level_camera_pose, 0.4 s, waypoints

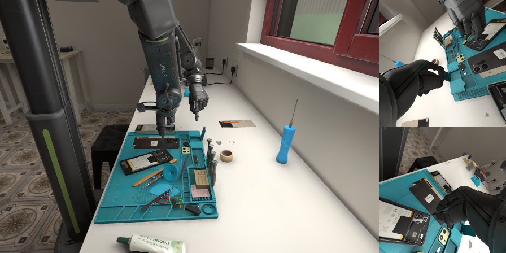R -85 351 640, 2 100 -3, -24 3 97, 3, tips 12 32 104, 20 47 106, 5 48 105, -8 34 52, -18 34 47. L 26 338 781, -6 100 -1, -38 -1 92, 0, tips 28 -65 79, 24 -89 104, 5 -33 54, -8 -32 49, -18 -31 46. Base. Camera 1180, 1 45 89, 100 -2 0
R479588410502600497476503597003t500500500i500500500m500500500r500500500l500500500 L506585445494600499462499592000t500500500i500500500m500500500r500500500l500500500 B500500500

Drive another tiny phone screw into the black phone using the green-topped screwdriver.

R479588410504600501405503531000t501504499i500498500m500499500 L507585445494600499462499592000i500497498
